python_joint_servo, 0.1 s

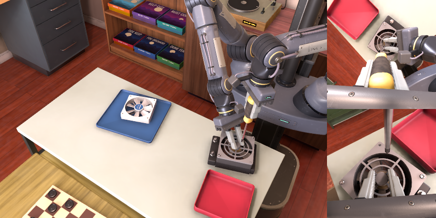R joints 15 32 24 123 10 7 -70, 440 -56 82, 31 56 -77, 87 -49 0, 24. L joints -38 39 1 66 -16 88 -3, 462 -41 287, -1 0 -100, -71 -71 0, 31. Torso joints 499. Base. Camera 1164 60 963, -60 -36 -72, -51 86 0
right.servo_j([0.264, 0.558, 0.425, 2.152, 0.171, 0.129, -1.221])
right.gripper.move(0.024)
left.servo_j([-0.670, 0.682, 0.019, 1.153, -0.279, 1.538, -0.055])
left.gripper.move(0.031)
torso.move(0.499)
base.move(0.000, 0.000, 0.000)

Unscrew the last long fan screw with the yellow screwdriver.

right.servo_j([0.266, 0.555, 0.428, 2.152, 0.171, 0.131, -1.222])
right.gripper.move(0.010)
left.servo_j([-0.612, 0.749, 0.129, 1.057, -0.345, 1.575, -0.548])
left.gripper.move(0.016)
